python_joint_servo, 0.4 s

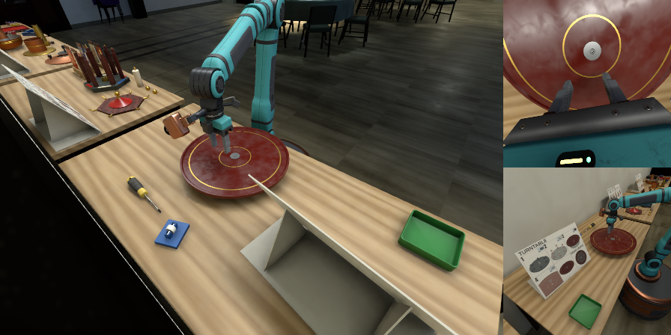R joints -28 -14 119 4 76 18, 442 224 107, -4 6 -100, -16 98 6, 55. Base. Camera 774 813 603, -46 -58 -67, -77 64 -2
arm.servo_j([-0.496, -0.244, 2.074, 0.074, 1.320, 0.314])
arm.gripper.move(0.055)
base.move(0.000, 0.000, 0.000)

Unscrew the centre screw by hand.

arm.servo_j([-0.626, -0.297, 2.122, -0.004, 1.311, 0.666])
